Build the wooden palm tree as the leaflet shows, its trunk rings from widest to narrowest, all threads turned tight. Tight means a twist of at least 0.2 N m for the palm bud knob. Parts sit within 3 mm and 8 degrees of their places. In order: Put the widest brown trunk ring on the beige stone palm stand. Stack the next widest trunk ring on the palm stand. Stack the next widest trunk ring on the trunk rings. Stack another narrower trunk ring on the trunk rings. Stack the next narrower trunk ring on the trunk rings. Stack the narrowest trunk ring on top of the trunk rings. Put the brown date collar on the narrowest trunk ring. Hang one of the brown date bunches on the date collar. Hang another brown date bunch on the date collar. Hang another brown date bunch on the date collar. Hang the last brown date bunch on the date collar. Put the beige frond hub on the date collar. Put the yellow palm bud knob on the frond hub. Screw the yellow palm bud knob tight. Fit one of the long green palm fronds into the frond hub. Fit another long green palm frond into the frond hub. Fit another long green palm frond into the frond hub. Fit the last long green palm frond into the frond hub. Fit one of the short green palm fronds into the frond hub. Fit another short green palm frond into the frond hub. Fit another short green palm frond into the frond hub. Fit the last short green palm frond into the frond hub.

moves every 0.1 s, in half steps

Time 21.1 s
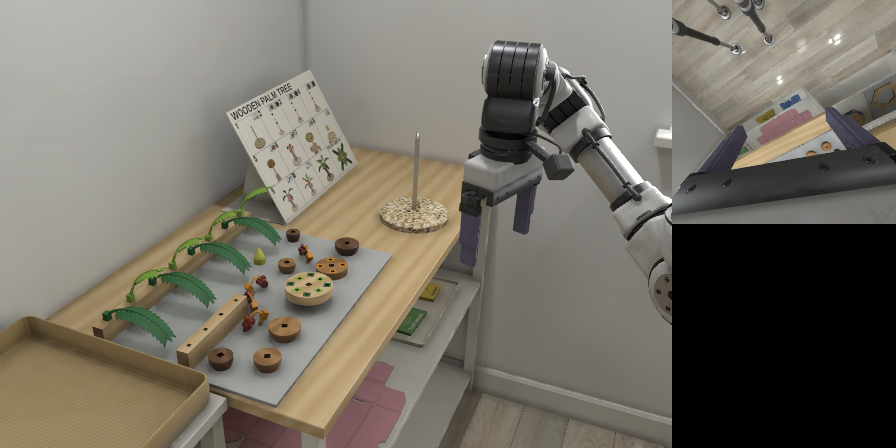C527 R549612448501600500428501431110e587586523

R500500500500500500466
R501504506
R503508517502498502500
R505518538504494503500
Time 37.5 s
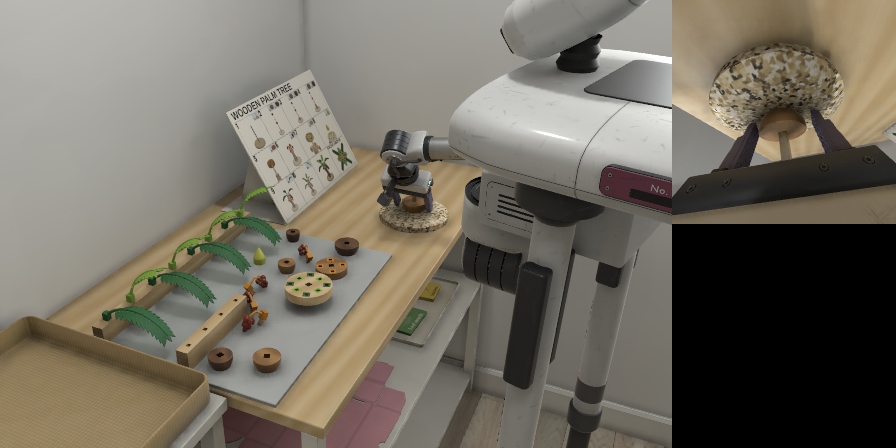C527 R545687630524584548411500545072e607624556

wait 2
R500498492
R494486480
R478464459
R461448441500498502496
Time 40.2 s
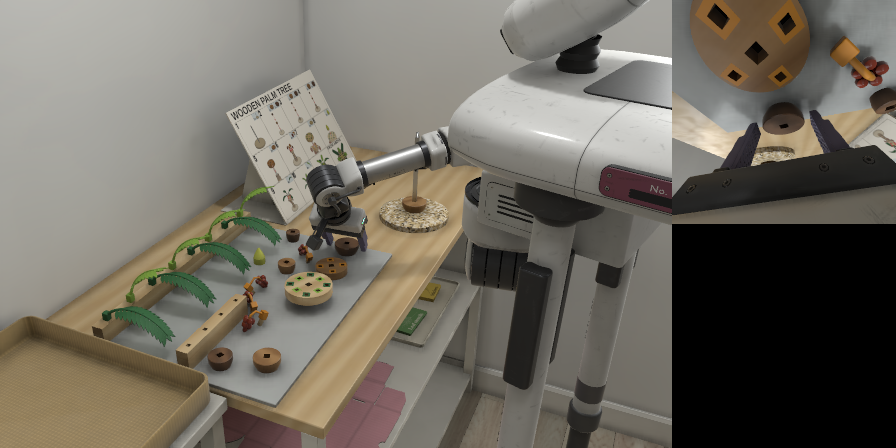C527 R504689584519585549407500536070e579618566

R500512500
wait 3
R500500500500500500460
R500500500500500500460
R500500500500500500460
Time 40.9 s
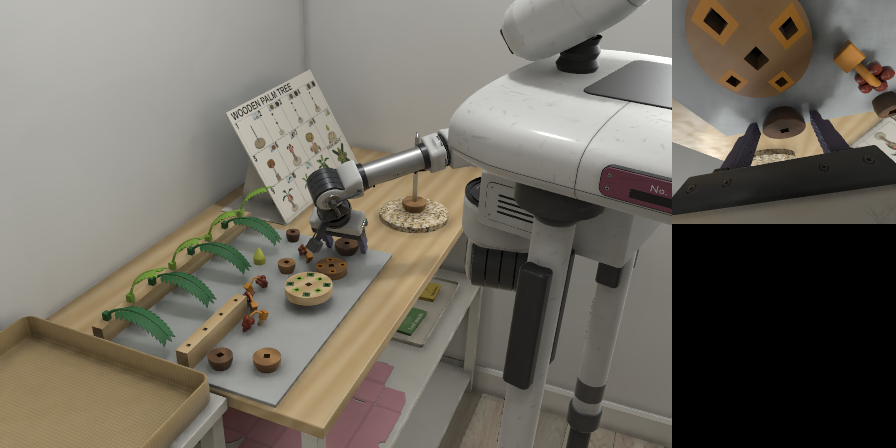C527 R504689584519585549407500536070e579619566

hold
R500500500500500500460
R500500500500500500490
R500494500500500500490
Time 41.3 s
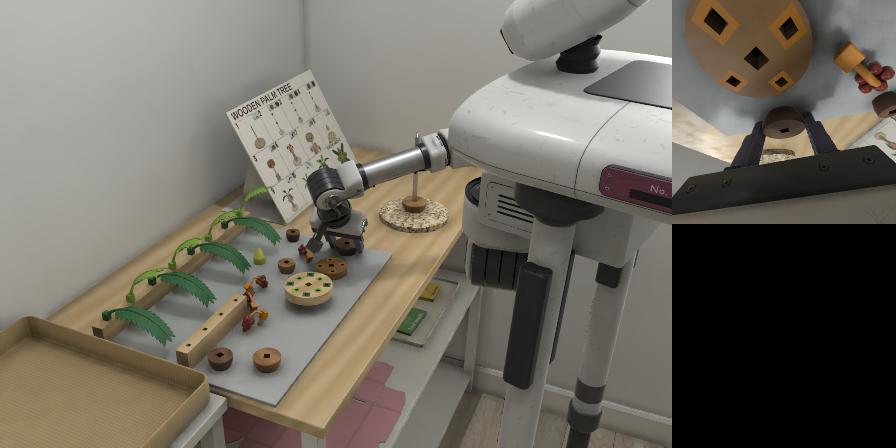C527 R504689584519585549407500536053e579619566

R500482500500500500490
R502460502
R503436505e514472493
R514418513e525464487
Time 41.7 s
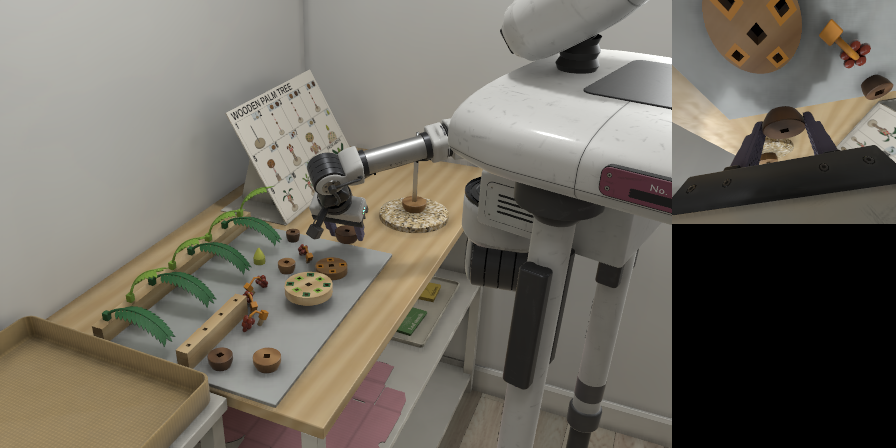C527 R504680585519585549406500535053e580615565

R527410528e541456480
R538410542e548458475
R546412548
R549416553
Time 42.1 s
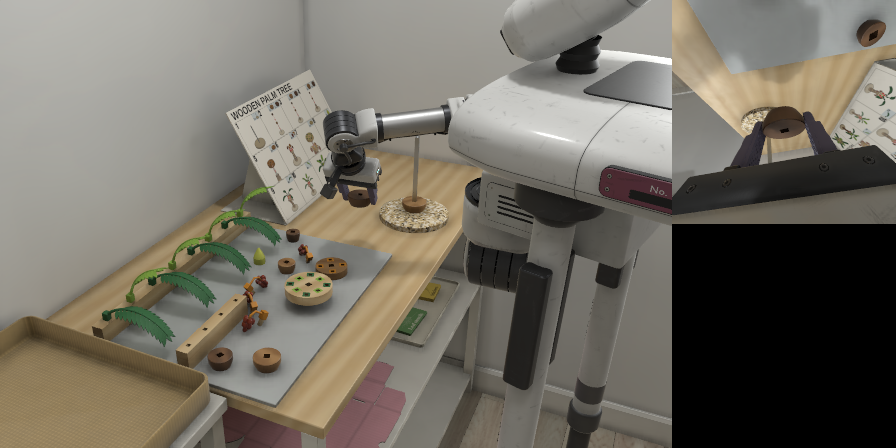C527 R512661593519585549407500536053e589607561

R550422555
R554426558
R555430560
R559432563
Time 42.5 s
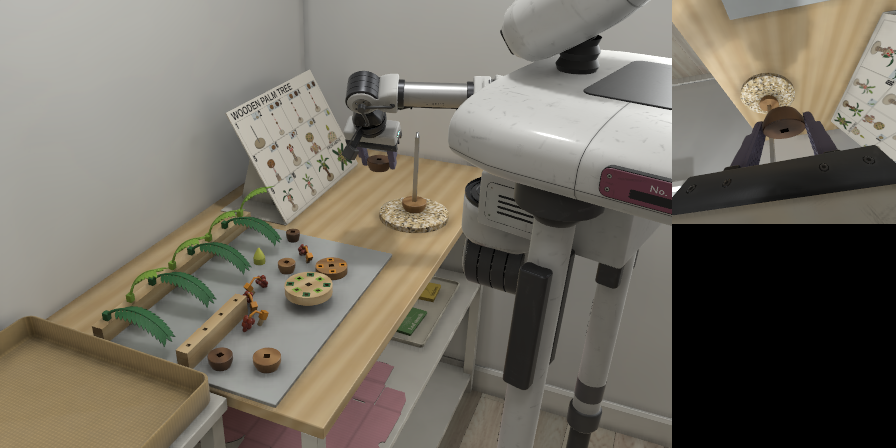C527 R522648604519585549407500536053e598601555

R559434563
R560436565e526492483
R562442567
R564454568
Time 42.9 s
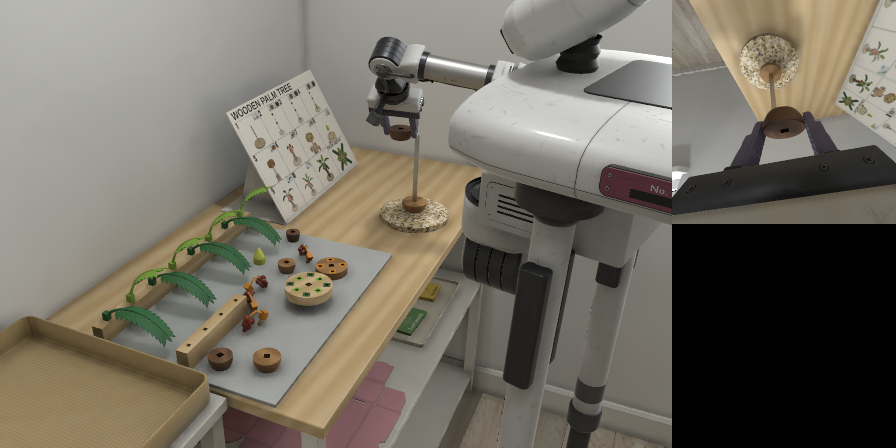C527 R536634619519585549407500536053e604599551

R560462565
R548474554
R533486537
R518494520
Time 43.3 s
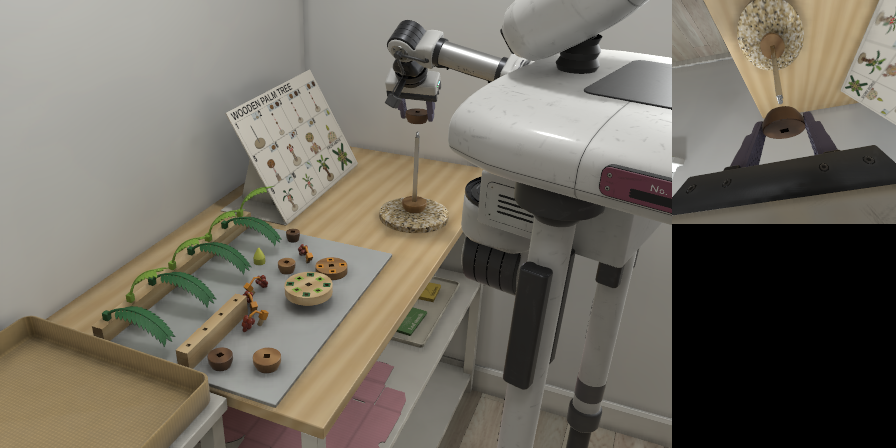C527 R545629629519585549407500536053e606598549

R509498508
hold
hold
hold
R498510500502498500500
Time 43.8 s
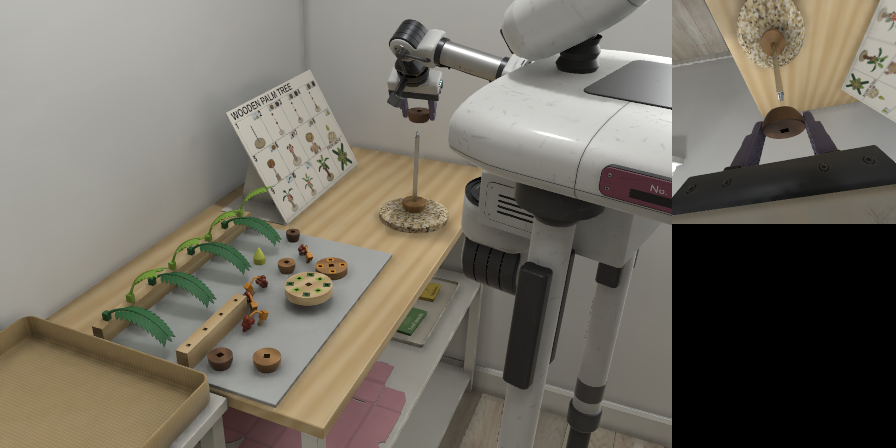C527 R546629629519585549407500536053e606598549

R498522500502496500500
R498534502
R498538502502498500500
R498538500
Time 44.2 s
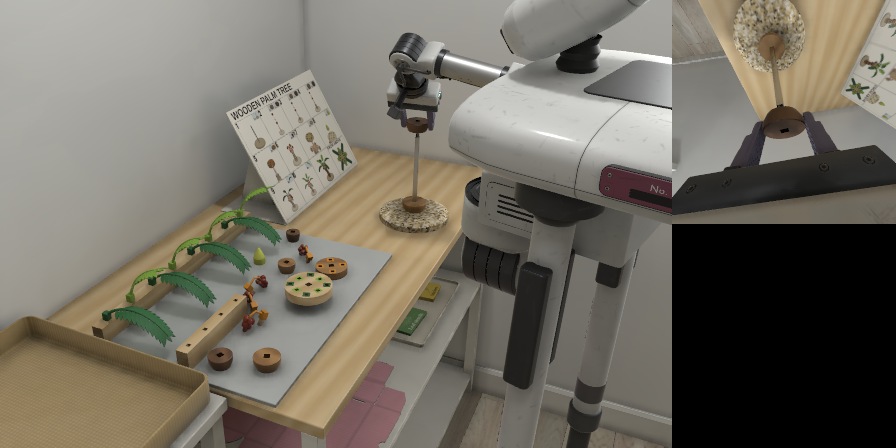C527 R545636629518584551406499533053e608601549

R502532500
R500526500
R500522500
R500514500
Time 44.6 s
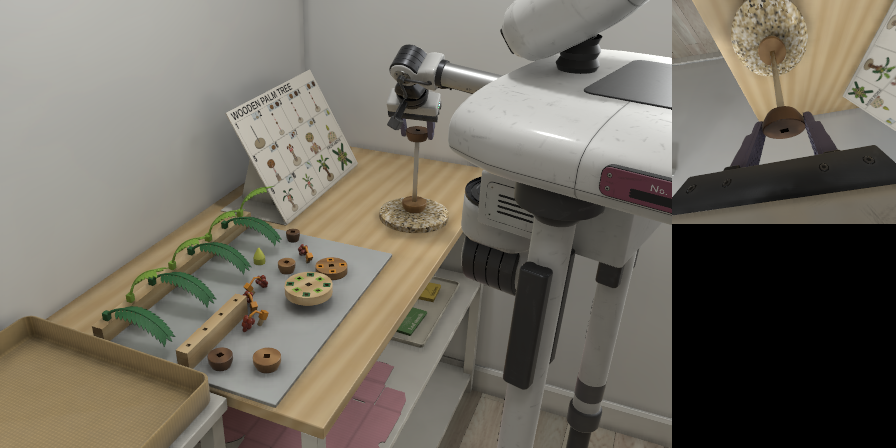C527 R546641630518584552406499534053e609603550

hold
hold
hold
R498510498
R498524498
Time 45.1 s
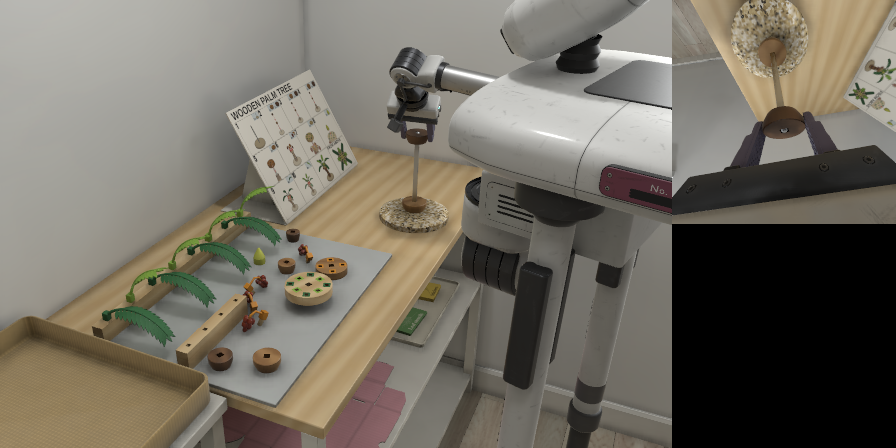C527 R546643630518584552406499533053e609604550

R498550500
R498570500e506538509
R498584500
R496592499
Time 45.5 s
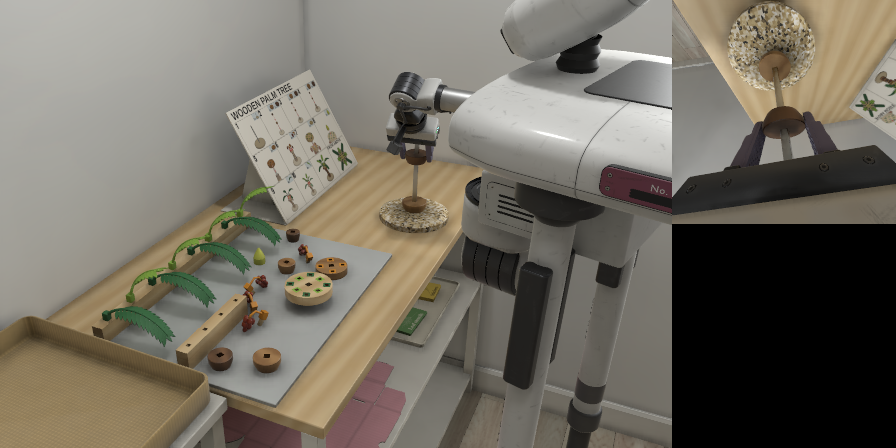C527 R546657630518584551406499534053e611611551

R496594501
R496592501
R496584501
R494572501
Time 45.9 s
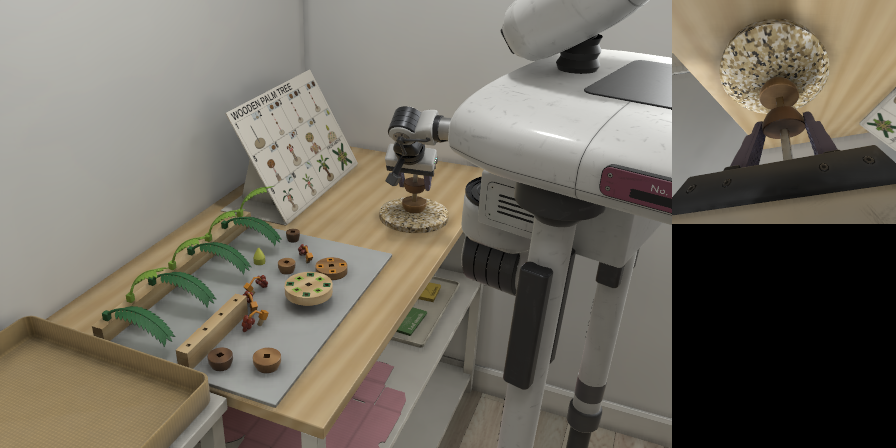C527 R546675630518584551406500534053e611619553

R494552501
R494534501500498502515
R496516501
hold
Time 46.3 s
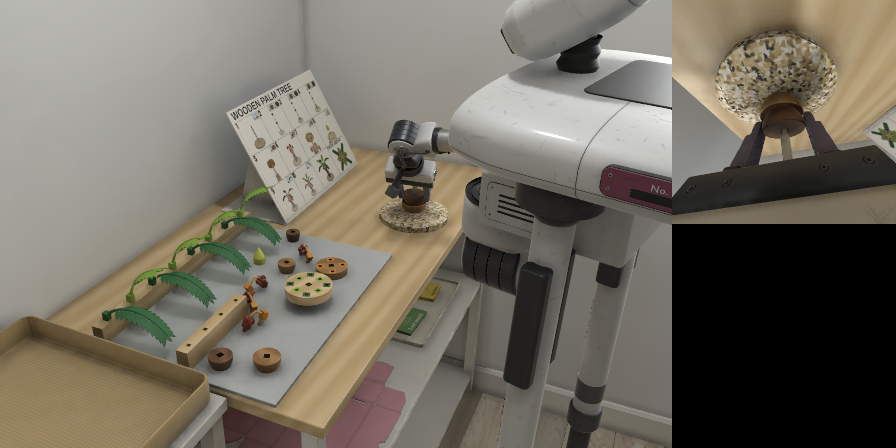C527 R545681630517584551406499533061e611622553

hold
hold
hold
hold
hold
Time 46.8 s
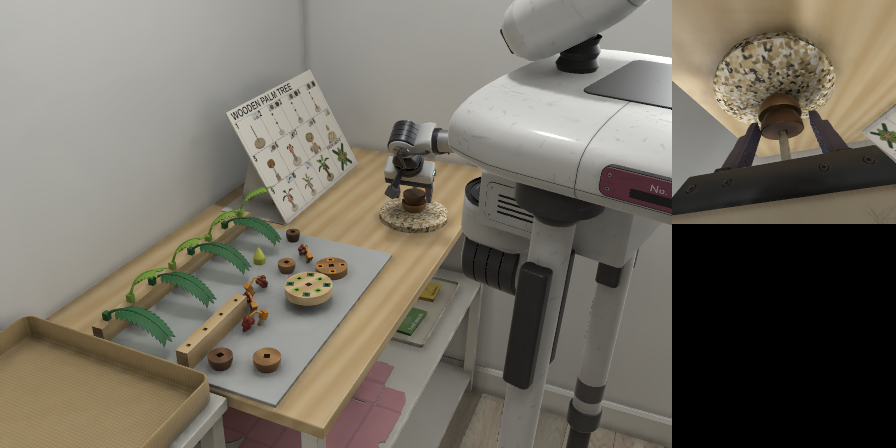C527 R545681630517584551406499533068e611622553

R498490491e500502500
R492478478500502500500
R484460456500506500500
R476452436500514500497
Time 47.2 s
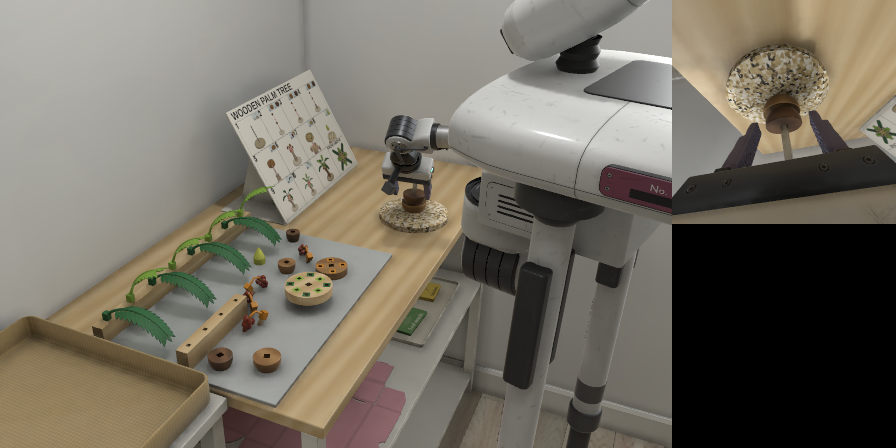C527 R543675623518584551407499536068e612621553

R464466415500532500500
R454488401498550500500
R448502394498562500500e422460535
R446506391498564500500e408440531
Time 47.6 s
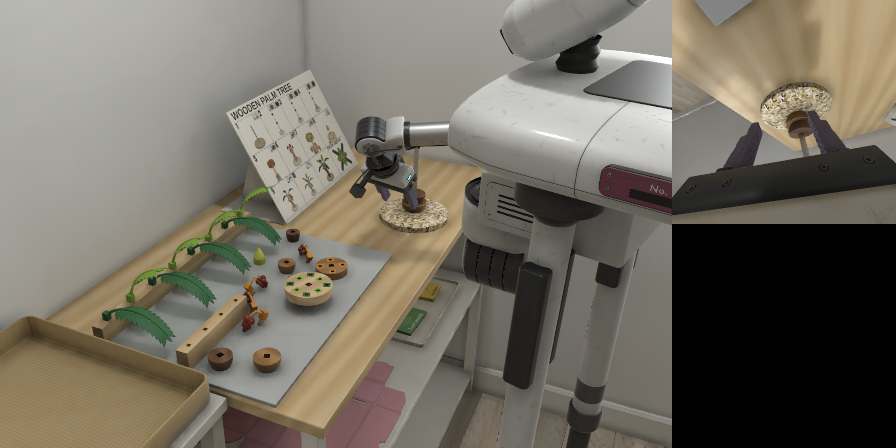C527 R535672606532584543421499561065e602614557

R449506390500566500500e404436524
R449508388500566500500e406456522
R447508387498566502500e410478521
R445508387498566502500e414474513
